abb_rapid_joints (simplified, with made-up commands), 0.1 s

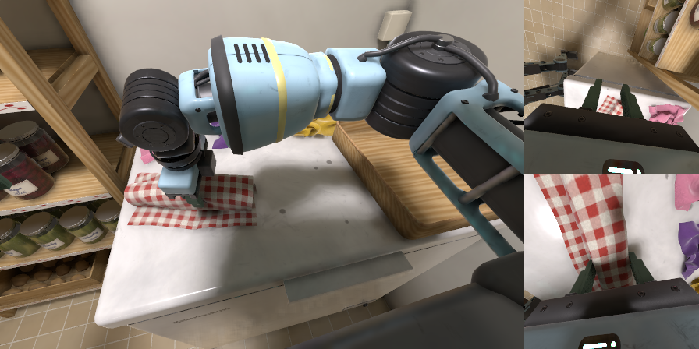R joints 130 7 -94 94 85 -89 13, 506 28 50, 23 -6 -97, 93 -28 23, 57. L joints 151 56 -103 106 -72 97 -42, 482 298 152, 0 1 -100, 100 -4 0, 34. Torso joints 339. Base. Camera 213 -21 388, 65 -18 -74, -26 -96 0
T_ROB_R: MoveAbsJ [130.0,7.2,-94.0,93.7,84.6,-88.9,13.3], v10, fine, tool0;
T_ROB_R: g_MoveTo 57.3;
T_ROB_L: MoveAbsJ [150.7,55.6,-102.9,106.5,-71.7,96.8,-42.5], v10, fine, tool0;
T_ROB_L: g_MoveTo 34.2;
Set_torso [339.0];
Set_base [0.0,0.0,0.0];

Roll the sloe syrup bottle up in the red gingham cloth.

T_ROB_R: MoveAbsJ [131.8,6.5,-96.7,98.5,78.3,-88.6,17.8], v200, fine, tool0;
T_ROB_R: g_MoveTo 47.4;
T_ROB_L: MoveAbsJ [150.5,55.7,-103.1,106.6,-71.9,96.5,-42.5], v10, fine, tool0;
Set_torso [341.0];
Set_base [-0.1,0.1,0.0];
